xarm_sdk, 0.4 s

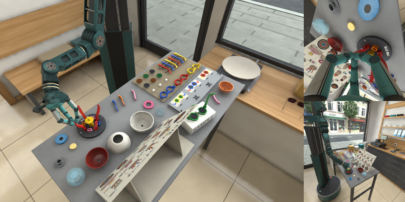R 540 -147 102, 40 43 -81, -90 34 -26, 0, tips 0 -10 152, 5 3 150, -8 5 152. Base. Camera 1014 160 759, -65 5 -75, 7 100 1
arm.set_servo_cartesian([540.3, -146.9, 101.7, -162.0, 31.7, -100.7])
arm.set_gripper_position(0)
arm.move_thumb(0.0, -10.2, 151.7)
arm.move_index(4.6, 2.6, 150.5)
arm.move_middle(-8.1, 4.7, 151.7)
base.move(0.0, 0.0, 0.0)

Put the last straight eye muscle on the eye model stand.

arm.set_servo_cartesian([539.9, -146.3, 100.1, -162.2, 31.6, -100.8])
arm.set_gripper_position(14)
arm.move_thumb(0.0, -11.2, 151.7)
arm.move_index(6.1, 3.4, 150.4)
arm.move_middle(-9.2, 5.8, 151.8)
